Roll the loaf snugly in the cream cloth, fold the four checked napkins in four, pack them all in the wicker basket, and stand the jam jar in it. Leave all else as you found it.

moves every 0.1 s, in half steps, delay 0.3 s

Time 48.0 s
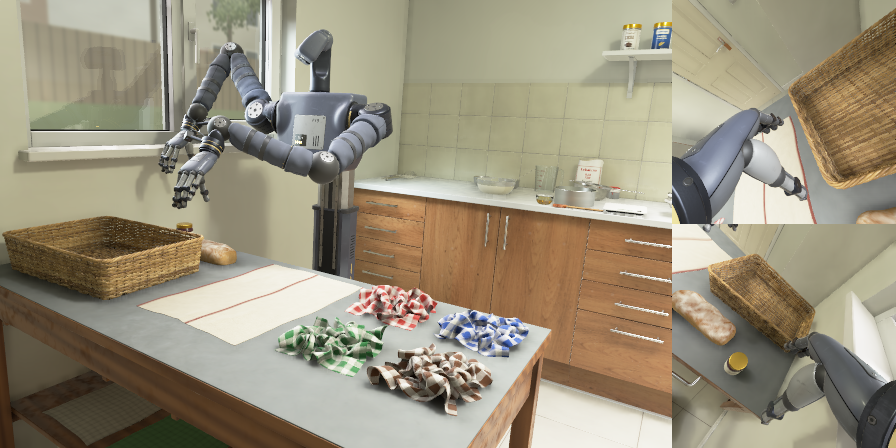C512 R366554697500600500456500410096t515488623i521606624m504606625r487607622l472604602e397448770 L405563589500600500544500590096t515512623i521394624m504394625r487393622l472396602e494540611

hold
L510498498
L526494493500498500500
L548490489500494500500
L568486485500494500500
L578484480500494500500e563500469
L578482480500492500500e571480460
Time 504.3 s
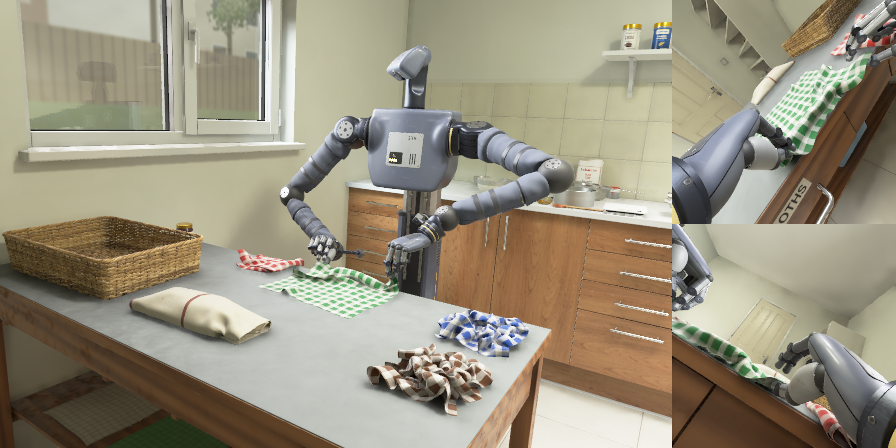C512 R496611617480538410492407463018t515529624i524561625m507562625r490540566l479540559e463579725 L545609583472595487586531541000t514455624i524452625m506449625r490457556l478458551e652536588

Rt500505500i500494500m500494500
Rt500505500i500494500m500494500
Rt500505500i500494499m500494500
Rt500505500i499495499m500495500
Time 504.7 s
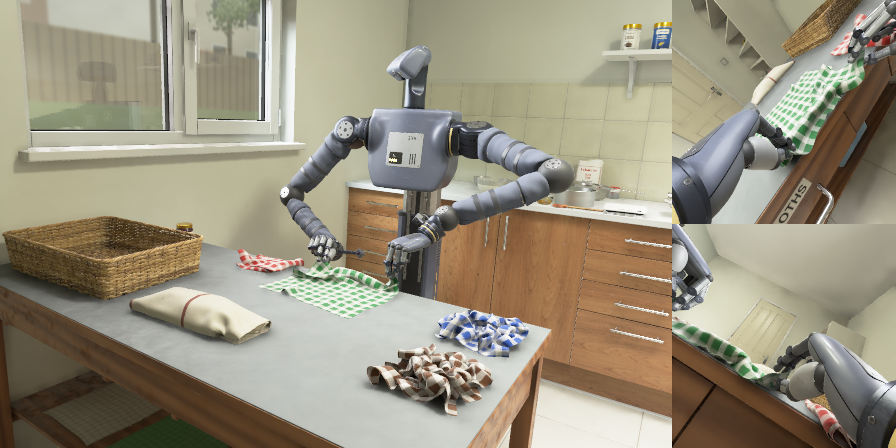C512 R496611617480538410492407463004t515535625i524554626m507555626r490540566l479540559e463579725 L545609583472595487586531541000t514455624i524452625m506449625r490457556l478458551e652536588

Rt500507499
Rt500508499
Rt502518494i497492497m498490495r500500498l500500499
Rt504532485i495485493m497483490r500500497l500500497
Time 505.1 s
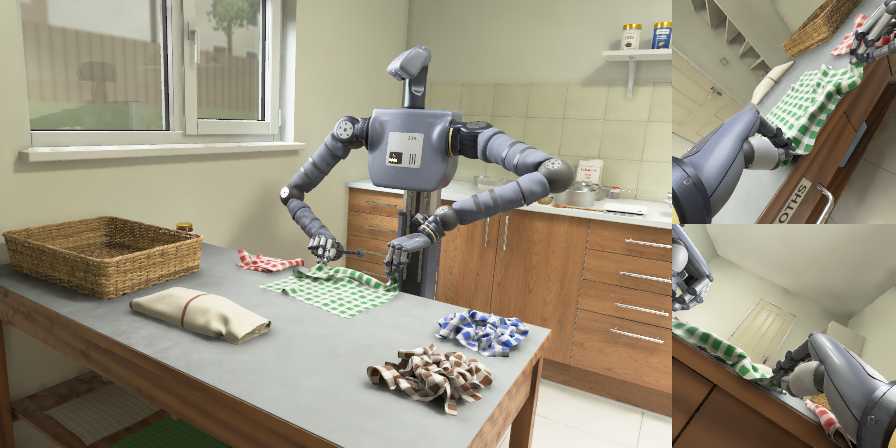C512 R496611617480538410492407463000t514538626i524549625m507550627r490540566l479540559e463579725 L545609583472595487586531541000t514455624i524452625m506449625r490457556l478458551e652536588

Rt506542476i492479489m496478485r500500497
Rr500500497l501500498
Rt507540477r500500497l501501498
Rr500500497l501501498
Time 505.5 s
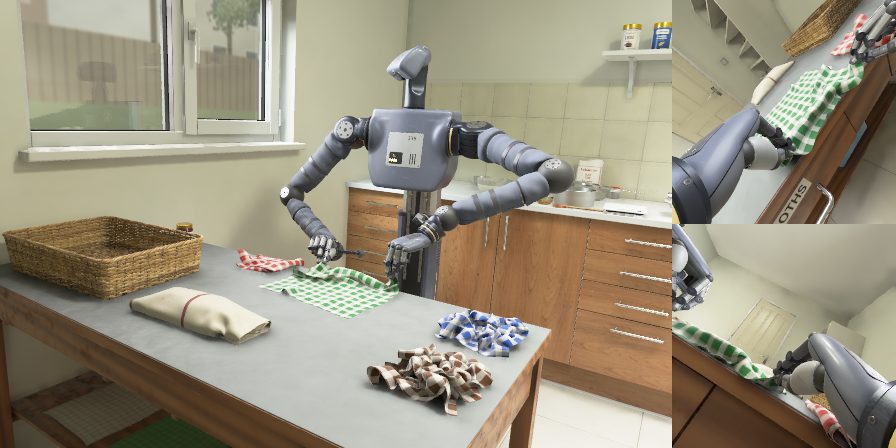C512 R496611617480538410492407463000t514540625i523550626m506548627r490540564l479540557e463579725 L545609583472595487586531541000t514455624i524452625m506449625r490457556l478458551e652536588

Ri492481490r500500497l500500498
Rr500501497l500500498
Rl500500498
R500498502504500500500r500501498l500501498 L500498502
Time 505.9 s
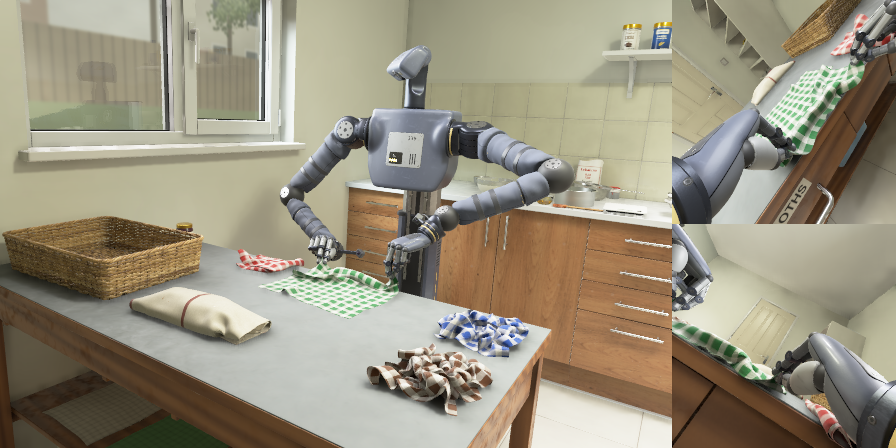C512 R496611617480538410492407463000t514542625i525548625m507548627r490540561l479540555e463579725 L545609583472595487586531541000t514455624i524452625m506449625r490457556l478458551e652536588

R500492504510500498500r500501498l500501498 L502494504
R500484508518500498500 L506490506
R498478510526498495500r500501499 L508486510500500498500
R500474512530498493500r499501499 L508482512502500498500
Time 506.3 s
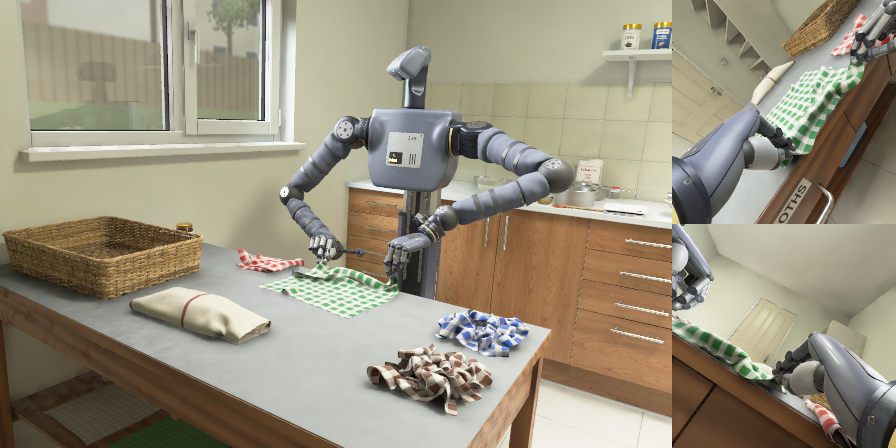C512 R496611617480539410492408462000t514542625i524548625m507548627r490541558l479541552e463578725 L545608583472595487586531541000t514455624i524452625m506449625r490457556l478458551e652536588

R500472512530498493500 L508482510502500498500
R500474512532498493500r500501499 L510484510
R500472512532498493500 L508484510500500498500
R500474512532496493500 L508482512502500498500
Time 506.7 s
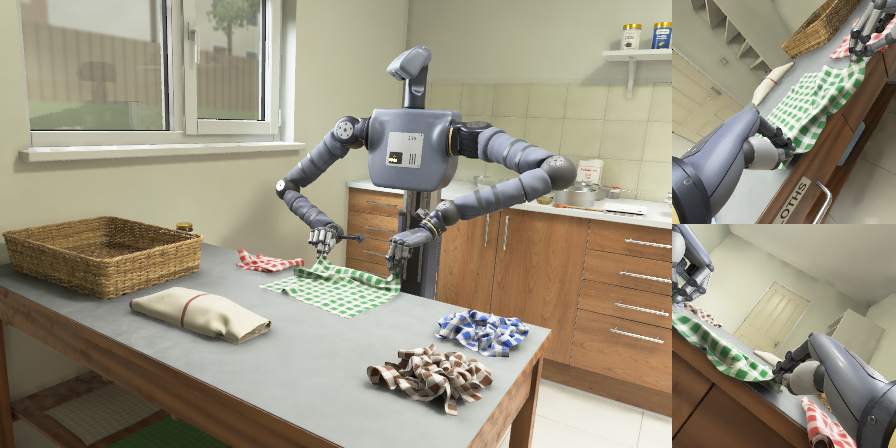C512 R496607619482555418489416447000t514542624i524548625m507549627r490542556l478541551e459573730 L547606585473595487586530541000t514455624i524452625m506449625r490457556l478458551e654535589

R500478512532498493500 L508482512502500496500
R500480514532498493500e472464485 L508484512502500496500
R500480516532498493500 L508486510502498496500
R500482516532498495500 L508486512502498496500
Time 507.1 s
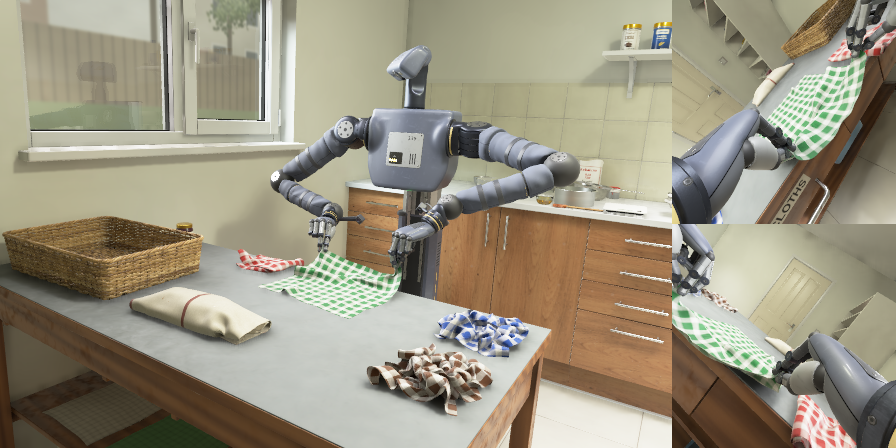C512 R496602623487575435486434426000t514542624i524548625m507549627r490543556l478542551e453566732 L549602588475596488587528541000t514455624i524452625m506449625r490457556l478458551e656532589

R502484516534498495500 L508486512502498496500
R502484514534498493500 L510486512502498496500
R502484514532498493500 L510486510502498496500
R502488514530498493500 L506486508502498496500e500482496
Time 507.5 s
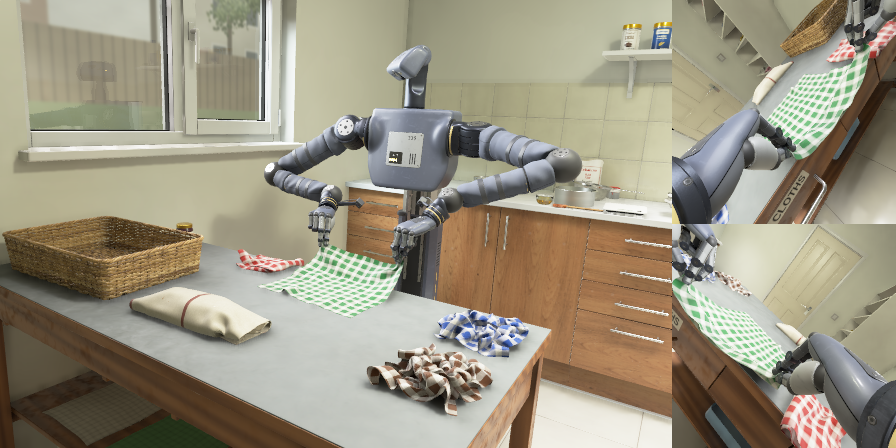C512 R496598627491588454485453413000t514543624i525549625m507549627r490543556l478542551e447559728 L551598590478597489587525543000t514455624i524452625m506449625r490457556l478458551e657529589

R500490512524498495500 L504490508502498496500
R500492508514498498500 L502492506
hold
R500500500502500500500
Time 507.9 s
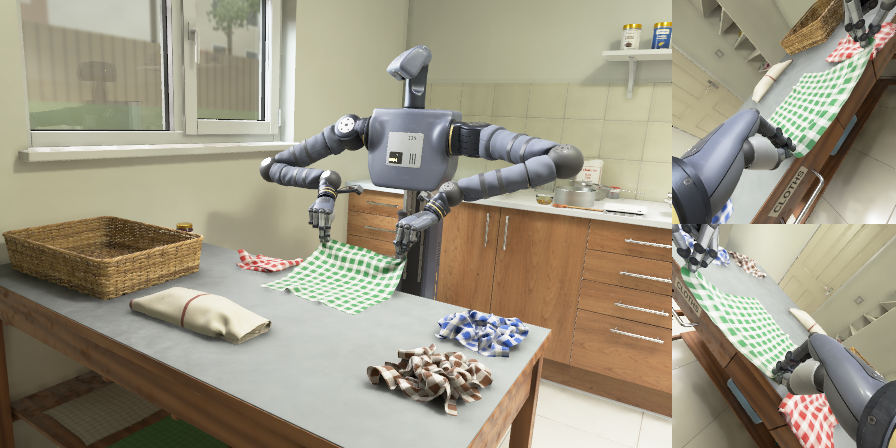C512 R497596631496597475485475404000t515543624i525549625m507549627r490543556l478542551e444555723 L553595592481598490587522544000t514455624i524452625m506449625r490457556l478458551e657527589

hold
hold
hold
hold
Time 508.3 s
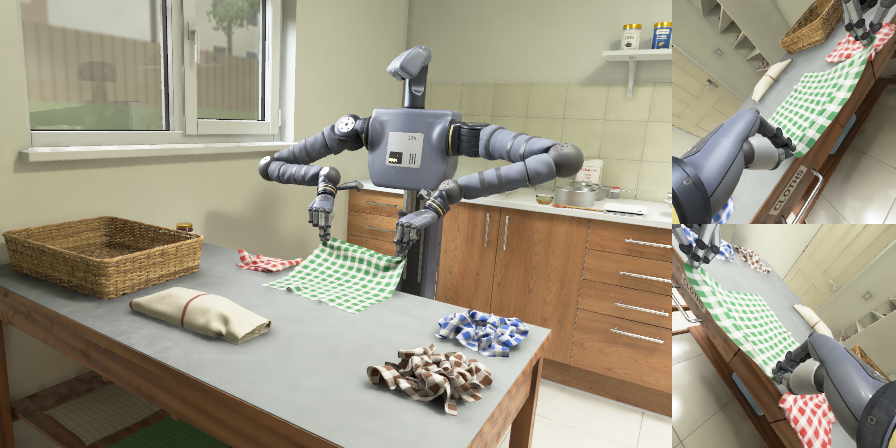C512 R497595632496598479485479403000t515543624i525549625m507549627r490543556l478542551e443553721 L553595593481598490587521545000t514455624i524452625m506449625r490457556l478458551e657526589

L502500498
R500500502 L504500496
R498500502 L508500494
R496500502500500498500 L508500494
L506500496500498500500
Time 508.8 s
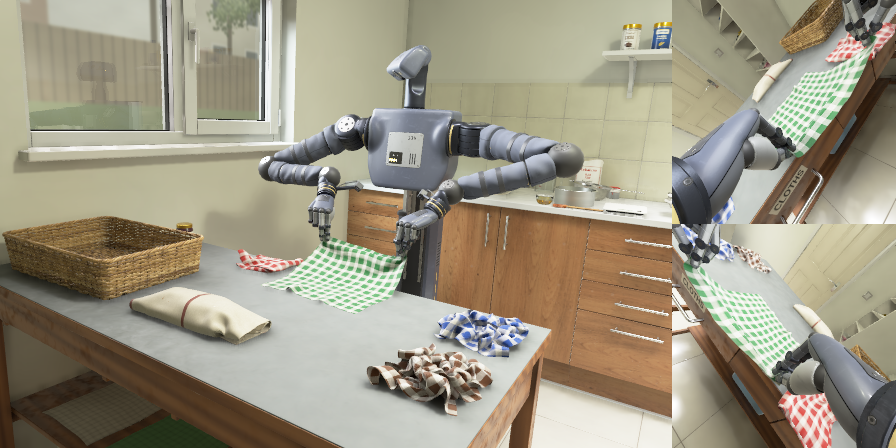C512 R497595631496598479485479403000t515543624i525549625m507549627r490543556l478542551e443553721 L553595593481598490587521545000t514455624i524452625m506449625r490457556l478458551e657526589

L506500496
R498500500
hold
hold
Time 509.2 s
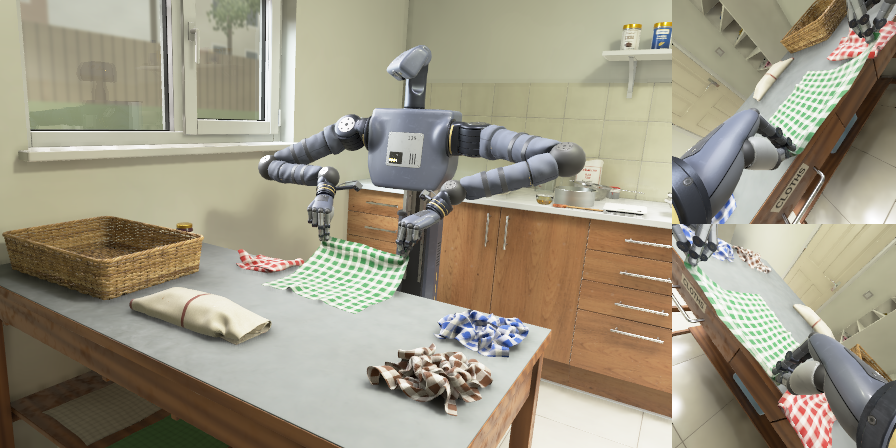C512 R496595632497598479485479403000t515543624i525549625m507549627r490543556l478542551e443552722 L555595592481598490587521545000t514455624i524452625m506449625r490457556l478458551e659525590

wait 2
R500496502 L500498500
R500490502e498486498 L500490500e500488500
R500480500e498476498 L500480500e500476500
R500470500e500468498 L502470500e500468500
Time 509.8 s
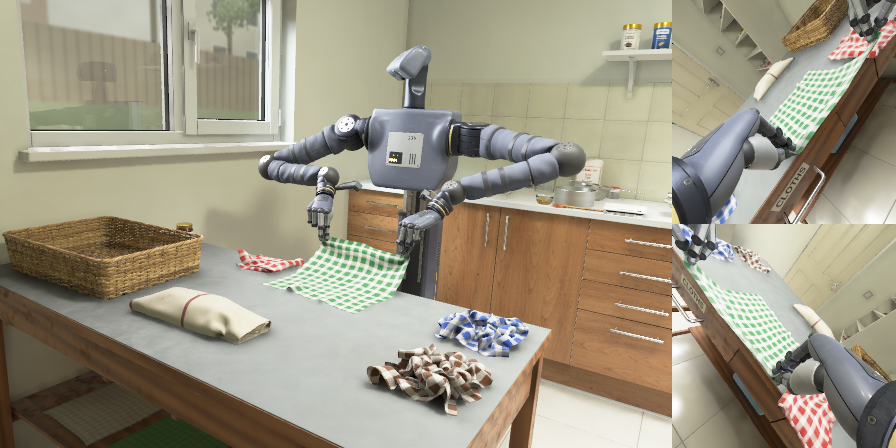C512 R496595632497598479485479403000t515543624i525549625m507549627r490543556l478542551e443552722 L555595591481598490587521546000t514455624i524452625m506449625r490457556l478458551e659525590

R500462500e500462500 L502462500e502462500
R500452502e500456500 L500452500e502456500
R498446502e498454498 L500446500e502452500
R498456500e498460498 L500456500e502458500
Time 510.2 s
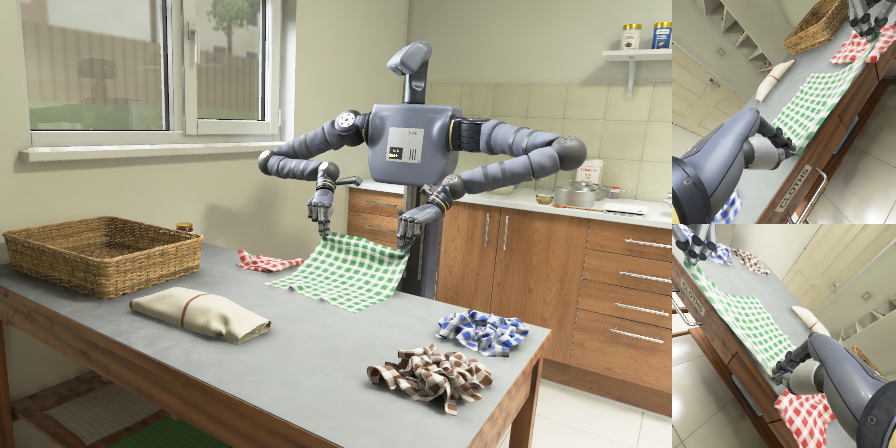C512 R496590632497598479485479403000t515543624i525549625m507549627r490543556l478542551e442548722 L555590591481598490587521545000t514455624i524452625m506449625r490457556l478458551e659521590

R500466500e500464498 L500464500e500464500
R500468500e502464500 L500468500e500464500
R500462500e502462500 L502462500e500462500
R500460502e500460500 L502462500e502460500
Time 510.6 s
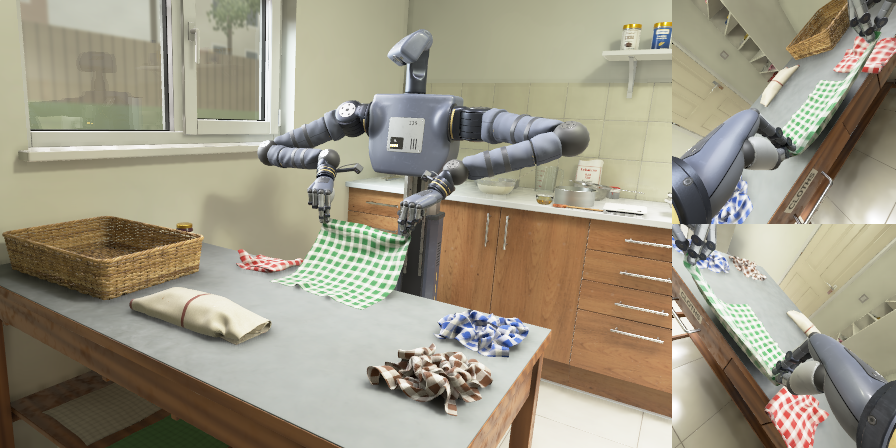C512 R496580632497598479485479403000t515543624i525549625m507549627r490543556l478542551e442539722 L555580591481598490587521545000t514455624i524452625m506449625r490457556l478458551e660512590

R500462502e500462500 L500462500e500462500
R498464500e500462500 L500464500e500464500
R498464500e500462500 L500464500e500462500
R500462500e500464500 L500462498e502462500
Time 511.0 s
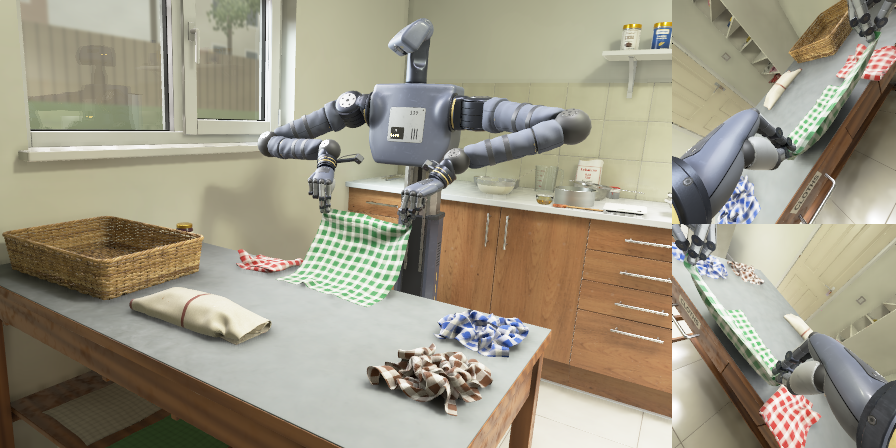C512 R496573632497598479485479403000t515543624i525549625m507549627r490543556l478542551e442531722 L555573591481598490587521546000t514455624i524452625m506449625r490457556l478458551e660503590

R500462500e500464500 L500462500e502464500
R500464502e500464500 L502464500e502464502
R500468502e500464500 L502468500e500466500
R500464500e500464500 L500464500e500464500
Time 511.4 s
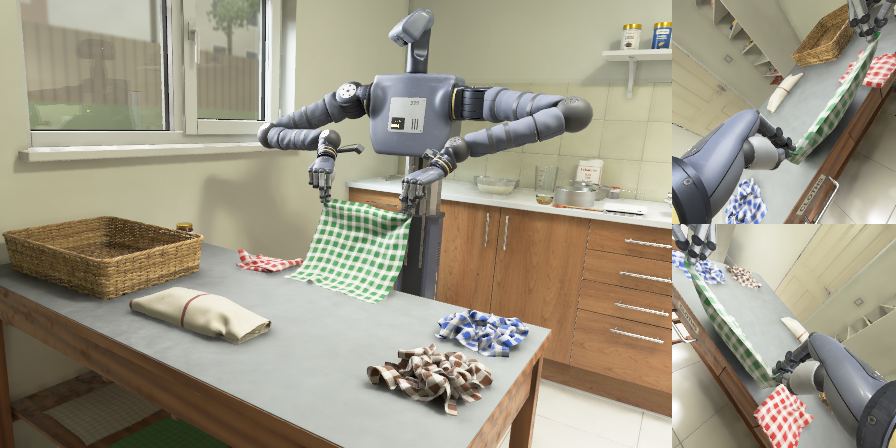C512 R496564632497598479485479403000t515543624i525549625m507549627r490543556l478542551e442523722 L555563591481598490587521545000t514455624i524452625m506449625r490457556l478458551e660495590

R498464500e502464500 L500464500e500462500
R500462500e500464500 L500462500e500462500
R500464502e500462500 L500464500e500464500
R500464500e500462500 L500464500e500464500
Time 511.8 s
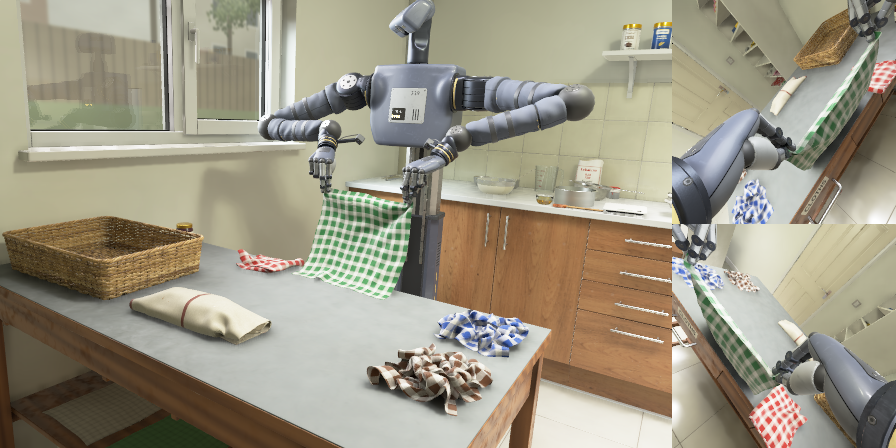C512 R496557632497598479485479403000t515543624i525549625m507549627r490543556l478542551e442515722 L555557591481598490587521546000t514455624i524452625m506449625r490457556l478458551e660488590

R500462500e500462500 L502464500e500462500
R500462500e500462500 L502462498e502462500
R500464502e500462500 L500464500e500462500
R498470502e502464502 L500470500e498466500
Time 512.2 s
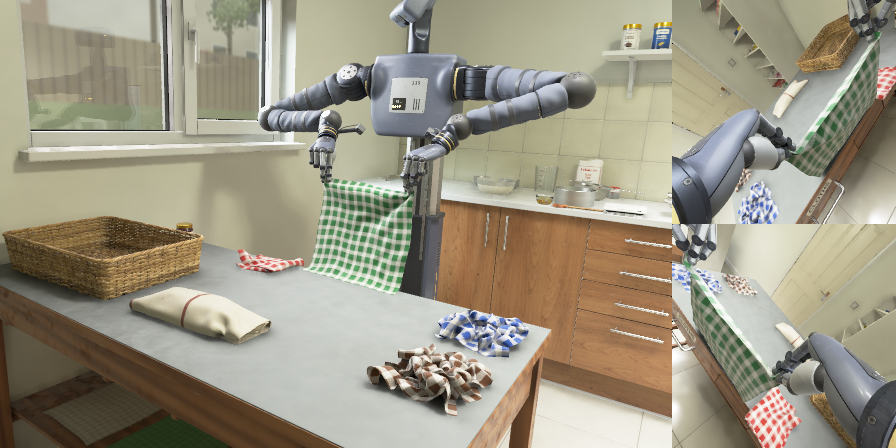C512 R496549632497598479485479403000t515543624i525549625m507549627r490543556l478542551e442507722 L555549591481598490587521545000t514455624i524452625m506449625r490457556l478458551e660480590

R498476500e502468502 L500476500e498472500
Re502482502
hold
hold
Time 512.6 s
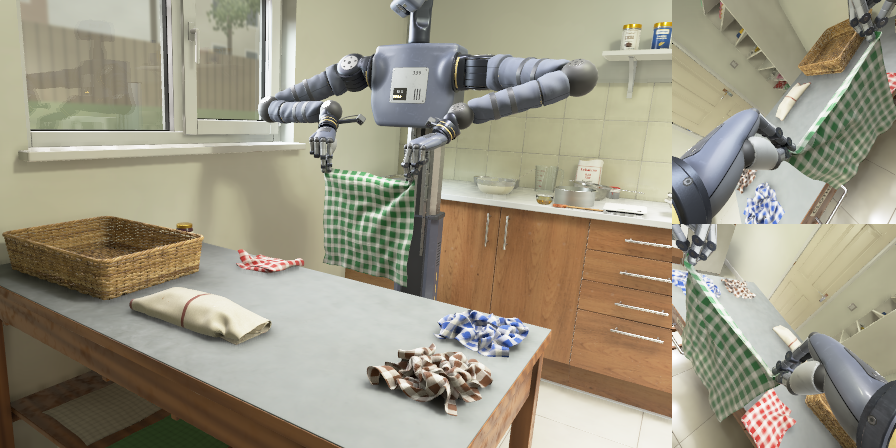C512 R496541632497598479485479403000t515543624i525549625m507549627r490543556l478542551e442499722 L555541591481598490587521545000t514455624i524452625m506449625r490457556l478458551e659472590

hold
hold
hold
R500498502
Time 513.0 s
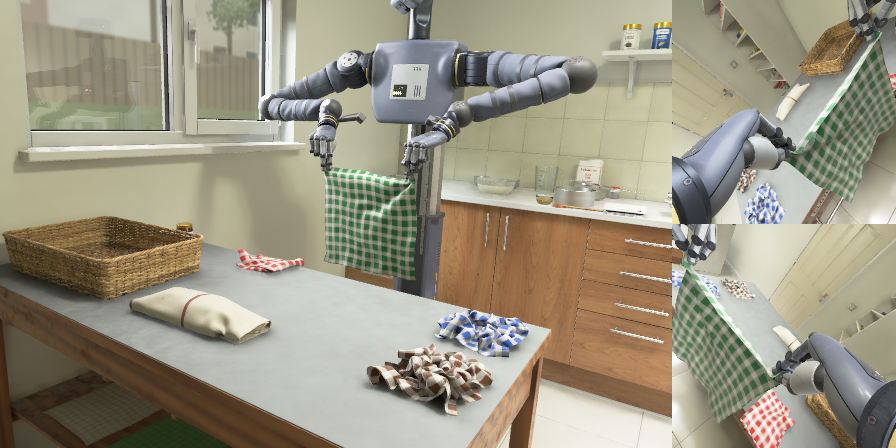C512 R496540632497598479485479403000t515543624i525549625m507549627r490543556l478542551e442497722 L555540591481598490587521546000t514455624i524452625m506449625r490457556l478458551e659470590

hold
hold
hold
hold
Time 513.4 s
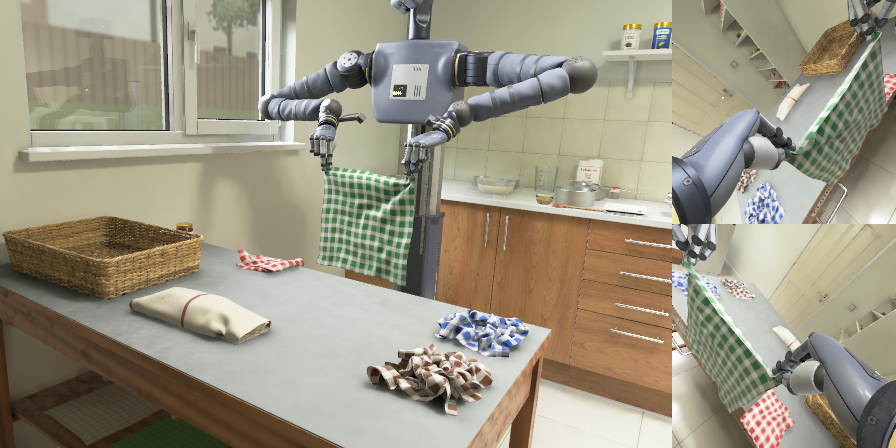C512 R496540632497598479485479403000t515543624i525549625m507549627r490543556l478542551e442497722 L555540591481598490587521545000t514455624i524452625m506449625r490457556l478458551e659470590

hold
hold
hold
hold
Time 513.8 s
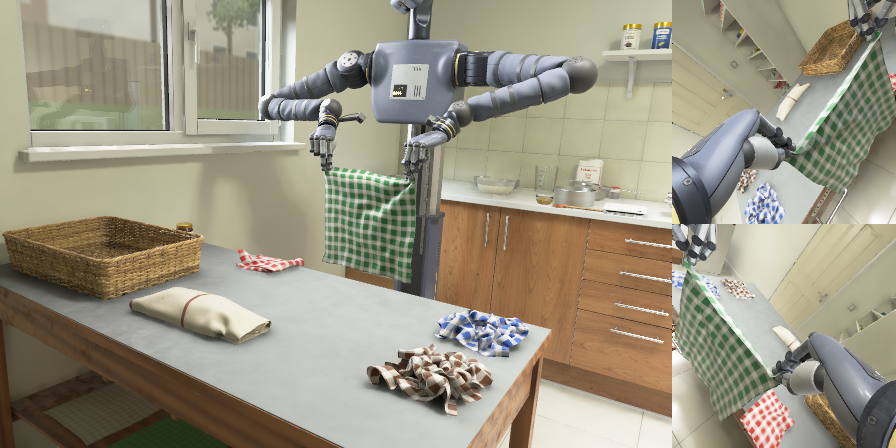C512 R496540632497598479485479403000t515543624i525549625m507549627r490543556l478542551e442497722 L555540591481598490587521546000t514455624i524452625m506449625r490457556l478458551e659470590

hold
hold
R500500500
R500506500 L502506500
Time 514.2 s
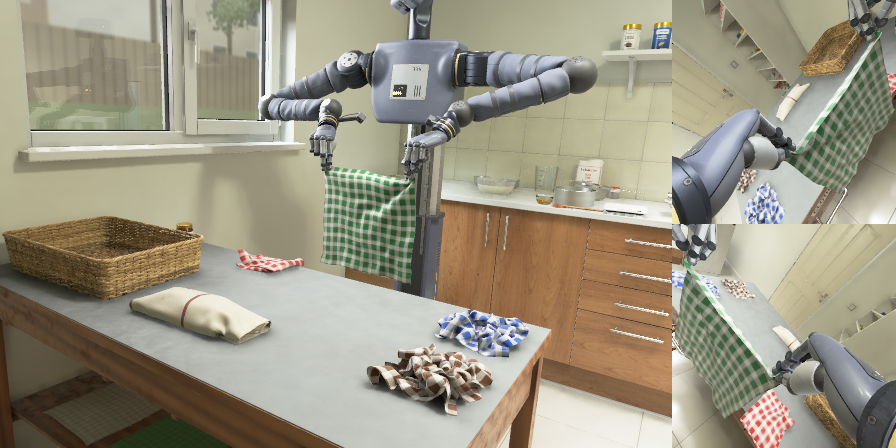C512 R496540632497598479485479403000t515543624i525549625m507549627r490543556l478542551e442497722 L555540591481598490587521546000t514455624i524452625m506449625r490457556l478458551e659470590

R500516500e500516500 L502516500e500514500
R500526500e500528498 L500526500e500526500
R500534500e498536498 L500534500e502536500
R498540500e500540500 L500540498e502542500
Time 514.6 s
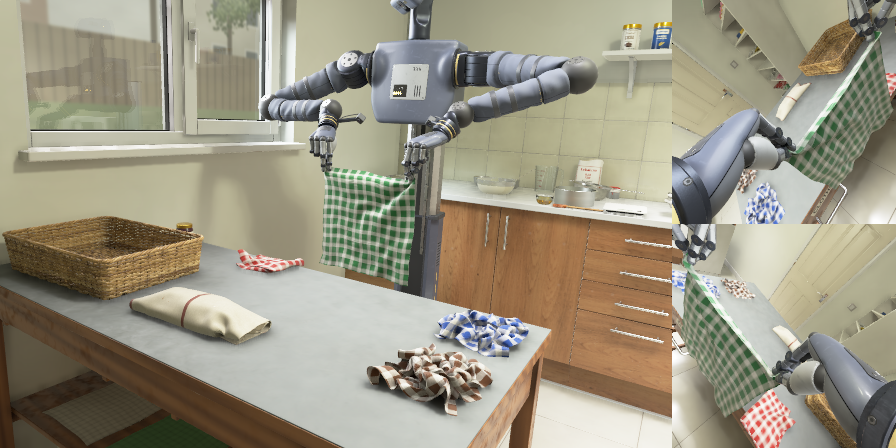C512 R496541632497598479485479403000t515543624i525549625m507549627r490543556l478542551e443497722 L555541591481598490587521545000t514455624i524452625m506449625r490457556l478458551e659470590

R498548502e502546502 L500550500e500548500
R500556502e502550502 L500556500e498552500
R500554502e502548500 L500554500e500550500
R500546500e500546500 L500544500e502544500
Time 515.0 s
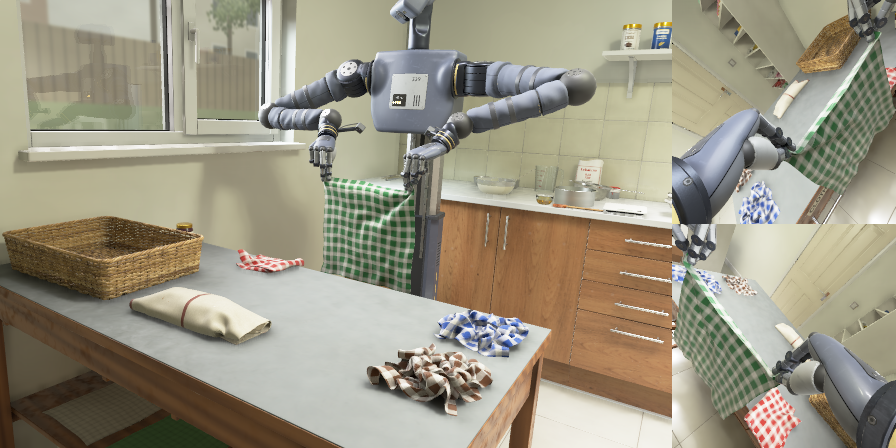C512 R496549632497598479485479403000t515543624i525549625m507549627r490543556l478542551e442505722 L555549591481598490587521546000t514455624i524452625m506449625r490457556l478458551e659478590

R498544500e500544500 L500544500e502544500
R500544500e500544500 L502544500e502544500
R500542502e500542500 L502542500e502542500
R500540502e500542500 L500540500e502542500
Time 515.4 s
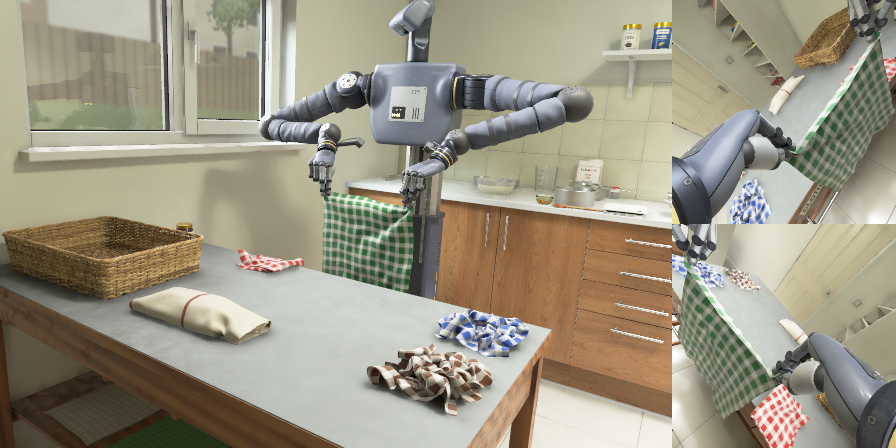C512 R496559632497598479485479403000t515543624i525549625m507549627r490543556l478542551e443515722 L555559591481598490587521545000t514455624i524452625m506449625r490457556l478458551e659489590

R500542500e500544500 L500542500e500544500
R500544500e500544500 L500544500e500544500
R498542500e500542500 L502542500e500542500
R498542500e500542500 L502542500e500542500
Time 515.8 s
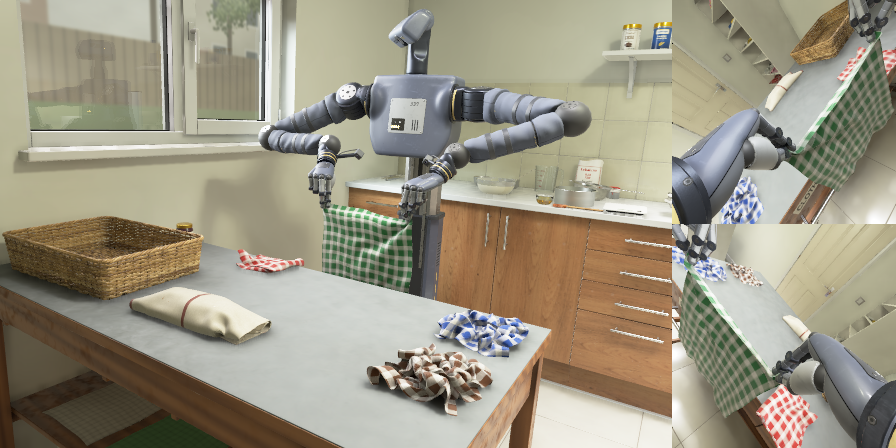C512 R496570632497598479485479403000t515543624i525549625m507549627r490543556l478542551e443525722 L555570591481598490587521545000t514455624i524452625m506449625r490457556l478458551e659498590

R500542500e500542498 L500542500e500542500
R500542502e500542498 L500542500e500542500
R500544502e500544500 L500544500e500544500
R500544500e500546500 L500546500e500546500
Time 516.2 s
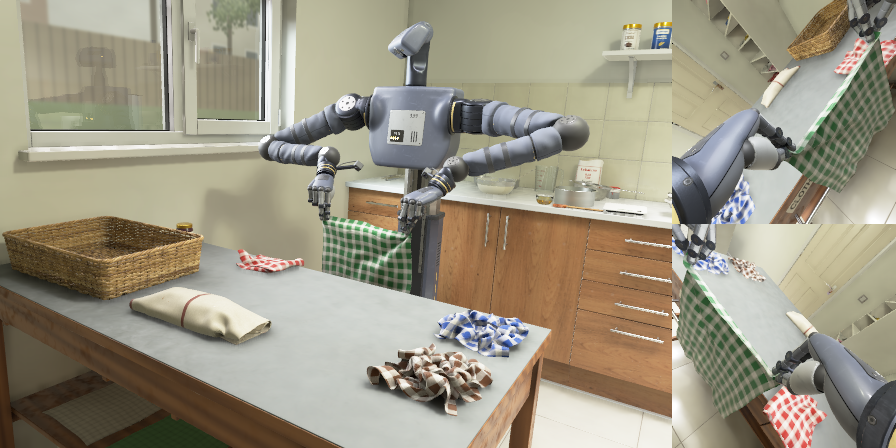C512 R496580632497598479485479403000t515543624i525549625m507549627r490543556l478542551e443534722 L555579591481598490587521546000t514455624i524452625m506449625r490457556l478458551e659508590

R500544500e500544500 L500544498e502544500
R500544500e500542500 L502542498e502542500
R498542500e500542500 L502542500e502542500
R500542502e500542500 L500542500e500542500
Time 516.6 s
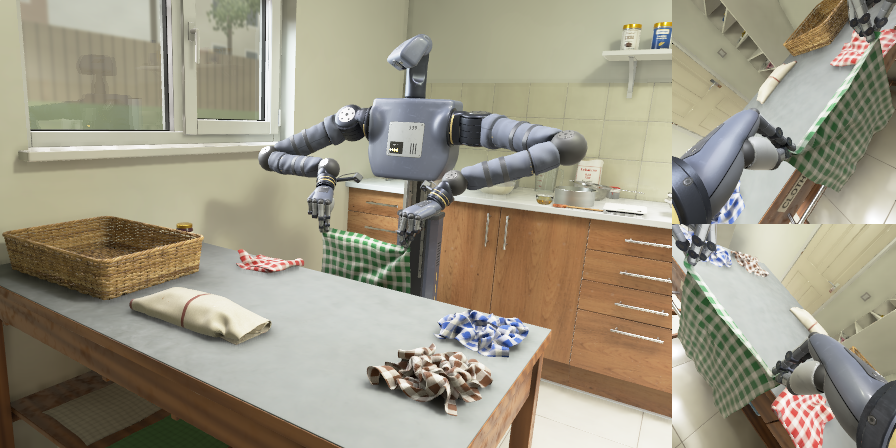C512 R496589632497598479485479403000t515543624i525549625m507549627r490543556l478542551e443544722 L555589591481598490587521546000t514455624i524452625m506449625r490457556l478458551e659517590

R500538502e500540500 L500538500e500540500
R500530500e498538498 L500532500e502534500
R498522500e498528498 L502522500e502526500
R500512500e498514498 L502512500e502514500
